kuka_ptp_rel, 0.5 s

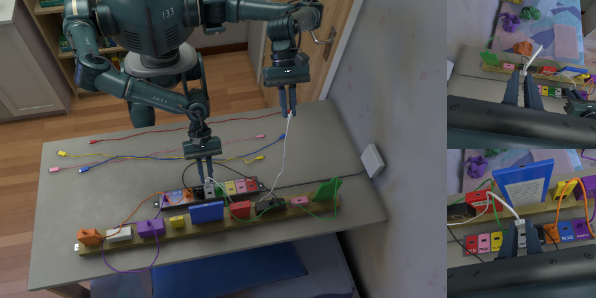R joints 102 -9 -116 71 64 -63 90, 591 101 123, 68 1 -73, 5 -100 4, 14. L joints 103 63 -73 102 75 -83 35, 554 334 347, 68 1 -73, -3 -100 -4, 10. Torso joints 408. Base. Camera 1072 66 1052, -52 10 -85, 18 98 0

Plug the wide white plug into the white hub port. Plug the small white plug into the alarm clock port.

R: PTP_REL {A1 -5.09, A2 -2.54, A3 -4.00, A4 -2.13, A5 -5.85, A6 2.02, A7 7.99}
R: GRIP(0.1)
L: PTP_REL {A1 2.75, A2 -4.13, A3 -1.20, A4 0.77, A5 -0.74, A6 -1.47, A7 7.02}
L: GRIP(0.3)
SET_torso({t1 1.1})
